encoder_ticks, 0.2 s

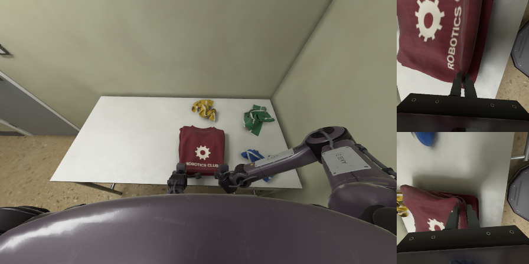R joints 61 33 -133 103 -6 -60 40, 349 -129 863, 50 0 -86, -86 0 -50, 17. L joints -26 6 -33 99 33 -41 91, 352 87 865, 51 0 -86, -86 0 -51, 6. Torso joints 940. Base. Head 0 57. Camera 123 -1 1637, 54 0 -84, 0 -100 0
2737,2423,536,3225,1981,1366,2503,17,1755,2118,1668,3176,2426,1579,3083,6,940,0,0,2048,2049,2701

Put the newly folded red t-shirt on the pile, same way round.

2737,2429,542,3234,1972,1364,2504,39,1751,2119,1667,3185,2430,1570,3079,37,940,0,0,2048,2049,2700
